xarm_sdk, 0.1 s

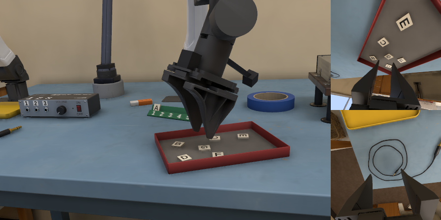R 399 -294 118, -7 0 -100, -5 100 0, 75. L 418 366 39, 25 -34 -90, 69 72 -8, 34. Camera 936 436 226, -93 -25 -27, -24 97 -7
right.set_servo_cartesian([398.9, -293.5, 118.4, -179.9, -4.1, -177.2])
right.set_gripper_position(850)
left.set_servo_cartesian([418.3, 366.0, 38.5, -174.9, 24.8, 138.3])
left.set_gripper_position(384)

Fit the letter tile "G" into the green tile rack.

right.set_servo_cartesian([398.9, -293.4, 118.4, -179.9, -4.1, -177.2])
left.set_servo_cartesian([422.2, 368.4, 45.0, -176.9, 28.8, 123.0])
